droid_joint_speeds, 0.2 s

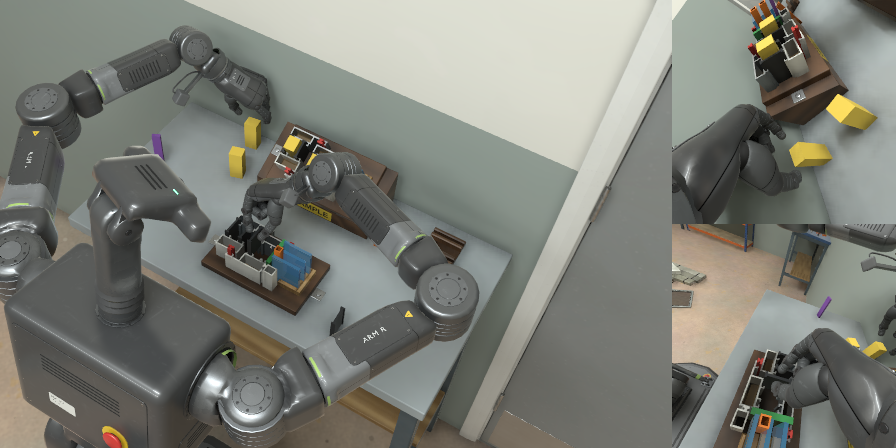R joints 106 33 -91 101 126 -59 -16, 407 11 110, -33 8 -94, 12 99 4, 4, tips 15 33 125, 16 61 125, 7 44 74, -10 40 65, -22 39 59. L joints 102 38 -86 63 113 -61 -68, 676 202 93, 34 5 -94, -15 99 0, 32, tips 15 -14 124, 15 -79 125, 7 -43 74, -10 -41 66, -21 -39 60. Torso joints 185. Base. Camera -345 -509 1277, 57 27 -78, 50 -86 7

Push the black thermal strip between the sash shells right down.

[0.11, -0.01, -0.06, -0.03, 0.11, 0.00, -0.02, 0.95, 0.000, 0.000, 0.000, 0.000, 0.000, 0.000, 0.000, 0.000, 0.000, 0.000, 0.000, 0.000, 0.000, 0.000, 0.000, -0.02, 0.00, 0.00, -0.01, 0.00, 0.01, -0.01, 0.67, 0.000, 0.000, 0.000, 0.000, 0.000, 0.000, 0.000, 0.000, 0.000, 0.000, 0.000, 0.000, 0.000, 0.000, 0.000, 0.006, 0.000, 0.000, 0.00]
